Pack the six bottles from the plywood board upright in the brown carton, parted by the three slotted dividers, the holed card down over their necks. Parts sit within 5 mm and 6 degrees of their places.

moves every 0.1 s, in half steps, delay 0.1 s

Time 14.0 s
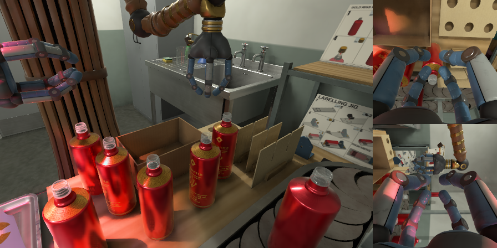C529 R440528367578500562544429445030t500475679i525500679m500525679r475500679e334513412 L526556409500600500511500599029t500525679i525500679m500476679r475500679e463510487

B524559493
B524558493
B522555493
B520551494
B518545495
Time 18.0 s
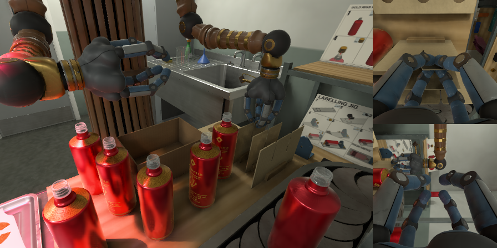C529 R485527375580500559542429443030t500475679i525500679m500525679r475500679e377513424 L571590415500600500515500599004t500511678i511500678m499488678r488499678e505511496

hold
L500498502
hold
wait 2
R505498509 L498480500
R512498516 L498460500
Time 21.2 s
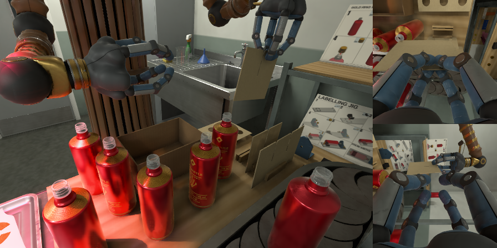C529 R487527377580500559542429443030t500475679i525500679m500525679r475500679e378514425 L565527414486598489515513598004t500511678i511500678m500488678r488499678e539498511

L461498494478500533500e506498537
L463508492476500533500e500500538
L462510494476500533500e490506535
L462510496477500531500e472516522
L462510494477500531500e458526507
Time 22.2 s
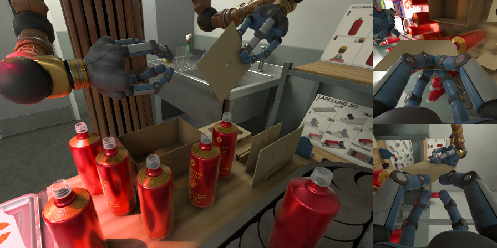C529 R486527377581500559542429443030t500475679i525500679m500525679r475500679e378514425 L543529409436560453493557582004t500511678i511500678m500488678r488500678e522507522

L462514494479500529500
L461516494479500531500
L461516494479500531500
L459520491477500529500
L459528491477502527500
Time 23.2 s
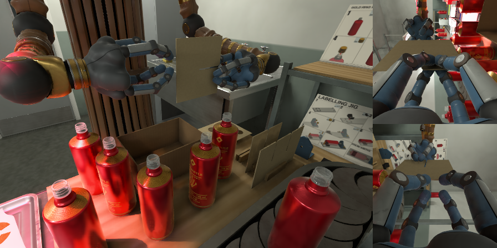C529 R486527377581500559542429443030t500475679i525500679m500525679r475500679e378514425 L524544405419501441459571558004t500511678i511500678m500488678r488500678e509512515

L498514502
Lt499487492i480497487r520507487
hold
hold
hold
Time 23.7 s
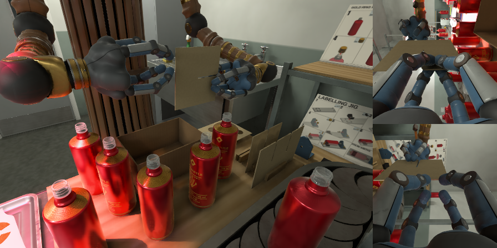C529 R486527377581500559542429443030t500475679i525500679m500525679r475500679e378514425 L524549404419500441459571557004t500511678i511500678m500488678r488500678e511512515

R513496510498502502500
R527492521497502504500
R534494528497502504500
R532496528t500504500i497500500m500497500r503500500
R528498525t500509500i491500500m500491500r509500500
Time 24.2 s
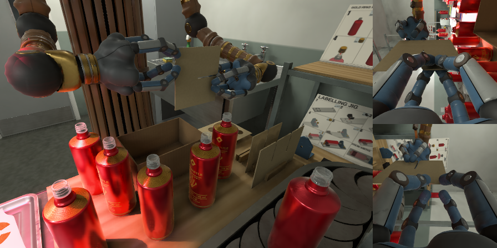C529 R492527381581503558543429444030t500475679i525500679m500525679r475500679e379514427 L524549404419500441459571557004t500511678i511500678m500488678r488500678e511512515

R523500520i493500500m500493500r507500500
R512500512t500505497i492500496m500492496r508500496
Rt500503499i497500499m500497499r503500499
Rt500504500i496500500m500496500r504500500
Rt500503502i498500502m500498502
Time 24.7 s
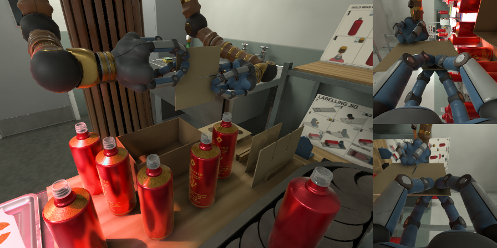C529 R498527385581503558543429444011t500485678i515500677m500515677r485500677e380514429 L524549404419500441459571557004t500512678i511500678m500488678r488500678e511512515

Rt500497501i496500501m500496501r504500501
Ri495500500m500501500r499500500
Rt500504498i497500498m500496498r503500498
Rt500512495i489501493m500488493r511500493
Rt500516492i482501488m501480488r520500488 L496498501t499486491m504518489r520508487
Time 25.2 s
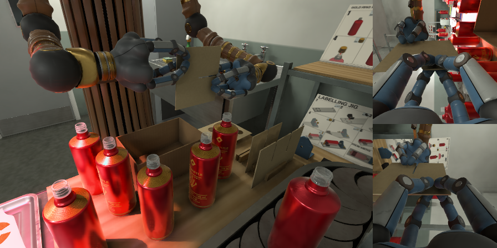C529 R498527385581503558543429444008t500486679i513499679m499514679r486500679e380514429 L524549404419500441459571557004t500512678i511500678m500488678r488500678e511512515

Rt500516491i479501486m501478486r523500486
Ri479500486 Lt499490494i485498491m503514492r515504491
Rr521499487 Lt500496498i495499497m501505497r505502497
Ri480500487 Lt500501500i501500500m500499500r499500500
Lt500501500i501500500m500499500r499500500
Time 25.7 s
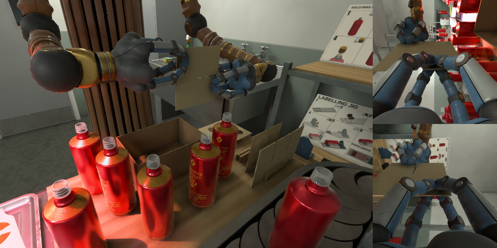C529 R498527385581503558543429444004t500489678i511500678m499512678r488501678e380514429 L524549404419500441459571557006t500513678i512501678m499487678r487499678e511512515

Lt500502500i502500500m500499500r499501500
Lt500502499i502500499m501498499r498501499
Lt500506500i506499500m501494500r494501500
Lt500511500i511499500m501488500r488501500
Lt500509501m501490501r490501501
Li506500501m500495501r495500501
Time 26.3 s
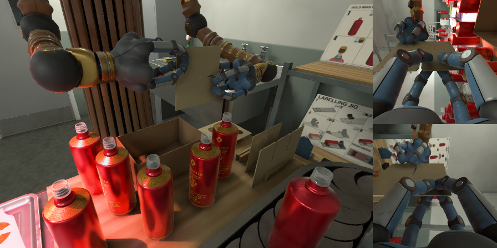C529 R498527385581503558543429444004t500489678i511500678m499512678r488501678e380514429 L524549404419500441459571557025t500522678i521500678m500478678r478500678e511512515

L499498504
L516498515502500498500
R494498501 L538498530505500495500
R488496502494496501500 L562500543508500487500
R478496500485490504500 L576502545513500482500
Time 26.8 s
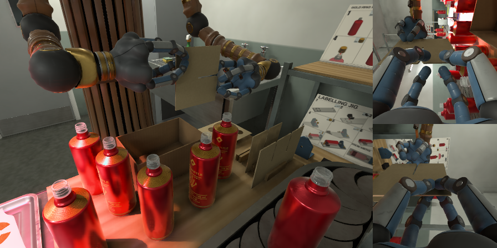C529 R497527385581503558543429444004t500489678i511500678m499512678r488501678e380515429 L530550409419504441461571559030t500525679i525500679m500475679r475500679e513511516

R468494499479484507500 L575508526518500477500e562476518
R460492497472482508500 L562516502521500473500
R458492497470480509500 L554518491521500471500
R458492499470480509500 L551518488521500469500
R459490501470478507500 L551518488523500469500
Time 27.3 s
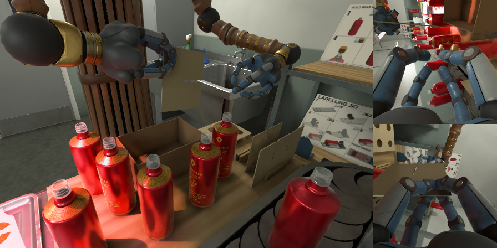C529 R488526385571524567555422469004t500489678i511500678m499512678r488501678e379514425 L549555412424533444477567571030t500525679i525500679m500475679r476500679e526506519

R461490502470478507500 L549518488523498469500
R463492502470478509500 L546518489521498469500
R462492500470480509500i481501488m502478486 L546516489521498471500
R464490500470480507500e487490467 L547516487521500469500
R463492502472480508500e481488465 L545518487521500469500
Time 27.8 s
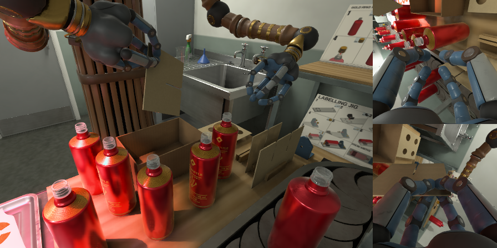C529 R476525385554550568564424506004t500489678i511500678m500512678r488501678e376512418 L565562408439566456496553585030t500525679i525500679m500475679r476500679e540498517

R464492500472480510500e478486462 L545518487523498469500
R463492502470478509500e474484459 L547518487523498469500
R463492502470478507500e470484459 L545516487521500469500
R463492502472480508500e468482458 L545518487521498469500
R465492502472480510500e465478456 L545518487521498469500
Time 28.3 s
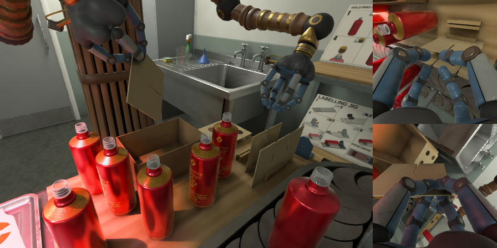C529 R468524385538570560566434536004t500489678i511500678m500512678r488501678e370509412 L578568405458586470507536593030t500525679i525500679m500475679r476500679e547492512

R465492502470480509500e461476451 L547518487521500469500
R463494502470480507500e459472451 L547520487521500469500e534464455
R463494504472480508500e456468448 L547522487521500469500
R461492504472480510500e454462444 L549522488521498469500
R461492502470480509500e455458440 L547520487521498471500
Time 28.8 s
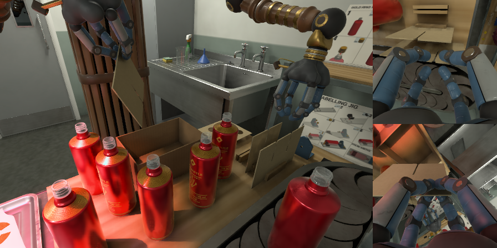C529 R458523385521588543562453564004t500489678i511500678m500512678r488501678e359503401 L593575402484598489514514598030t500525679i525500679m500475679r476500679e555484502

R461494502470480507500e455452440 L536514490516500476500
R461494504472480508500e455446438 L524510492511500484500
R461494506472480508500e458440436 L511504498506500491500
R459496505472480508500e462436437 L502500502
R459500505472480508500e465434440 L497498504500500498500
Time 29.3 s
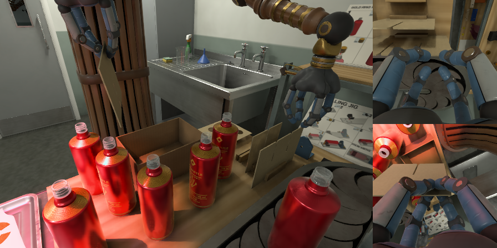C529 R446522385507598517549482586004t500489678i511500678m500512678r488501678e343486382 L602578400499600500515500599030t500525679i525500679m500475679r476500679e558478491

R459506503474482508500e469432442
R467516503479486507500e476436449
R477520502487490504500e484446459
R488514502494496501500e494468477
Rt501515491i482502488r520498487
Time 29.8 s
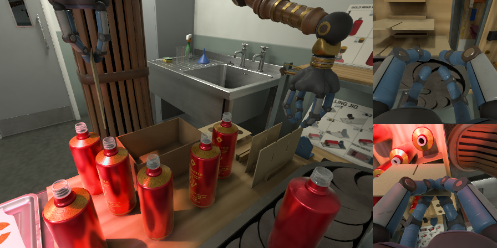C529 R439526385500600500539500592004t500489678i511500678m500512678r488501678e337473372 L602578400499600500515500599030t500525679i525500679m500475679r476500679e558478491

hold
R496498501
L498500502
L498516502
L498534502
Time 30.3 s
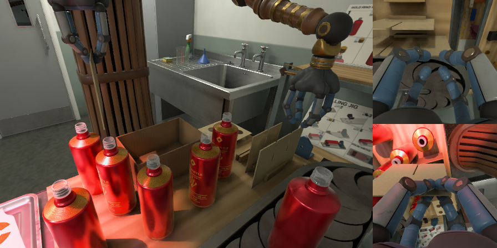C529 R439526385501600500539500592004t500489678i511500678m500512678r488501678e336471371 L602580400499600500515500599030t500525679i525500679m500475679r476500679e557479490

L498542502500500498500
L498540502t500497500i497500500m500502500r503500500
L496536501t500491500i492500500m500508500r509500500
L498530502t500488500i488500500m500512500r512500500
L498516502t500497499i495500498m500504498r505500498
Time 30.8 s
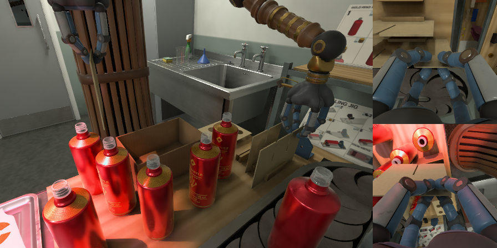C529 R439526384501600500539500592004t500489678i511500678m500512678r488501678e336471371 L602590400500600500515500599020t500519679i520500679m500479679r480500680e554480485

Rt501515491i482502489 L497504504t500488494i482500490m500517491r518500490
Rt501515491 Lt500497500i497500500m500504500r503500500
Rt501515491 L498496502t500494497i491500496m500508496r510501495
Rt501515491 Lt500485490i478499485m501521486r523501484
Rt501515491 Lt500476482i466499472m501533473r536501471
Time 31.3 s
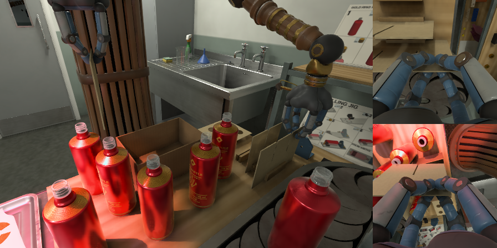C529 R439526385501600500539500592004t500489678i511500678m500512678r488501678e336471371 L602592400500600500515500599006t500513678i512501677m499488677r488499678e554480484

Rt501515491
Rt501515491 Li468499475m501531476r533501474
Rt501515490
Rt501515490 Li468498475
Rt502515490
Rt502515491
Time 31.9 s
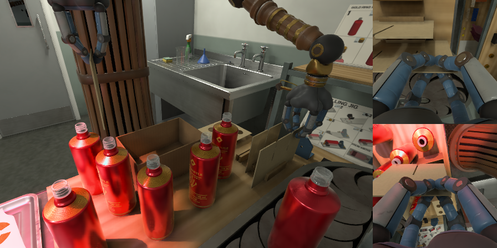C529 R439526384501600500539500592004t500489678i511500678m500512678r488501678e336471371 L602592400500600500515500599003t500511676i511501676m499489676r489499676e554480484

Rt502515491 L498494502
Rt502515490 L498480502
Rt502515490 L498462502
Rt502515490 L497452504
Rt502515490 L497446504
